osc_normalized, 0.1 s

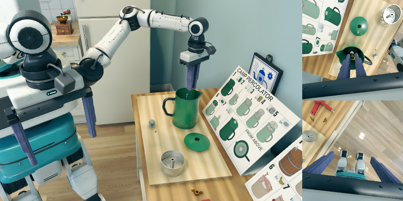R 371 29 352, 0 0 -100, 0 -100 0, 128. L 235 621 230, 1 0 -100, 0 -100 0, 14. Camera 784 -46 725, -65 52 -56, 62 78 1

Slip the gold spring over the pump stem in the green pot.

[0.000, 0.000, 0.000, 0.000, 0.000, 0.000, -1.00, -0.040, 0.014, -0.015, 0.000, 0.000, 0.000, 0.87]
